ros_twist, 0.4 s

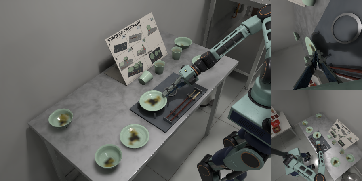R 431 214 80, 24 82 -53, -14 -51 -85, 3. Base. Camera -219 977 1041, 56 -47 -69, -66 -75 -2

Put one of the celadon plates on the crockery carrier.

twist: {linear: {x: 0.001, y: -0.001, z: -0.075}, angular: {x: 0.03, y: 0.00, z: 0.00}}
gripper: {position: 0.000}
cmd_vel: {linear: {x: 0.000, y: 0.000}, angular: {z: 0.000}}
